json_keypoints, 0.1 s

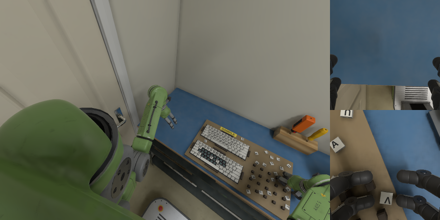R 584 -400 18, 33 -13 -93, -37 -93 0, 28, tips 18 -22 131, 18 22 131, -18 22 131, -18 -22 131. L 489 332 134, 21 0 -98, 0 -100 0, 126, tips 18 74 147, 18 -74 147, -18 -74 147, -18 74 147. Base. Camera 97 45 780, 53 38 -75, 58 -81 0
{"right": {"points": [544.0, -384.9, 130.2, 592.9, -377.9, 18.2, 575.2, -422.9, 18.1], "thumb": [18.4, -22.1, 130.7], "index": [18.4, 22.3, 130.5], "middle": [-18.4, 21.9, 130.7], "ring": [-18.4, -21.9, 130.7]}, "left": {"points": [463.9, 331.5, 251.3, 488.7, 258.5, 133.8, 488.7, 404.6, 133.9], "thumb": [18.4, 74.0, 146.6], "index": [18.4, -74.0, 146.6], "middle": [-18.4, -74.0, 146.6], "ring": [-18.4, 74.1, 146.5]}, "base": [0.0, 0.0, 0.000]}

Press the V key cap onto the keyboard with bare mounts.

{"right": {"points": [543.5, -384.8, 130.3, 590.8, -382.0, 18.4, 576.4, -418.7, 18.3], "thumb": [18.4, -17.1, 130.7], "index": [18.4, 17.3, 130.5], "middle": [-18.4, 16.9, 130.7], "ring": [-18.4, -16.9, 130.7]}, "left": {"points": [463.8, 331.4, 251.2, 488.7, 258.6, 133.7, 488.6, 404.7, 134.0]}, "base": [0.0, 0.1, 0.000]}
